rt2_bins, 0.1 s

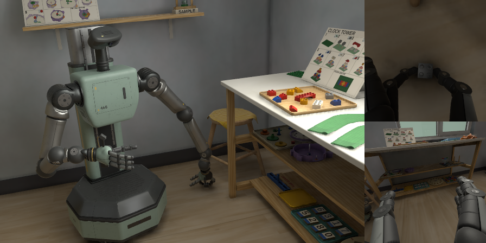R 490 -95 620, 54 84 -7, 84 -54 -2, 126, tips 0 -75 145, 23 74 147, 0 74 147, -23 74 147. L 38 620 25, -38 32 -87, 67 74 -2, 32, tips 0 26 145, 23 -102 130, 0 -24 147, -23 -102 130. Base. Camera 1792 -671 1253, -79 51 -34, 56 83 -7

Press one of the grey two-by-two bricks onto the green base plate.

0 128 128 128 128 128 128 0 128 128 128 128 128 128 128 128 128 128 128 128 128 128 128 128 128 128 207 128 127 128 128 128 128 128 129 128 128 128 128 128 128 128
